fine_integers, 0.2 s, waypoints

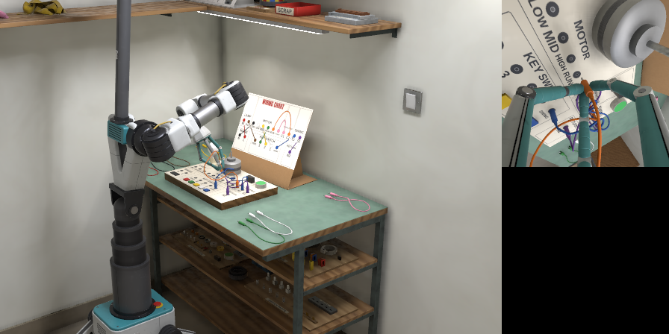R 489 35 914, 29 -43 -85, 58 -63 52, 6, tips 0 -9 198, 13 6 199, -5 0 198. Base. Camera -1127 -2284 1935, 57 74 -34, 79 -61 0
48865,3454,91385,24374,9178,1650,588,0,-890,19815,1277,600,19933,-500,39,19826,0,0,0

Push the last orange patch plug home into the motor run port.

48820,3491,90892,24397,9207,1707,0,0,-155,19592,-148,-483,19327,815,-286,19400,2,7,0
